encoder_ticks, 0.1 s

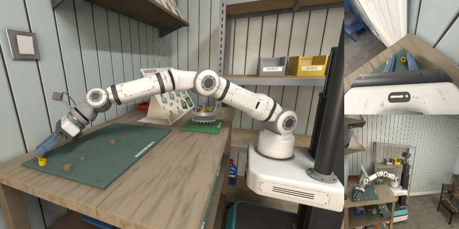R joints -36 58 44 31 28 143, 758 574 883, 49 65 -58, 80 -61 -1, 30. Torso joints 306. Base. Camera 199 888 1117, 37 -89 -26, -93 -38 -2
1638,2709,2553,2402,2363,3669,30,306,0,0,2048

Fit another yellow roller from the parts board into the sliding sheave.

1642,2716,2554,2416,2358,3653,30,306,0,0,2048
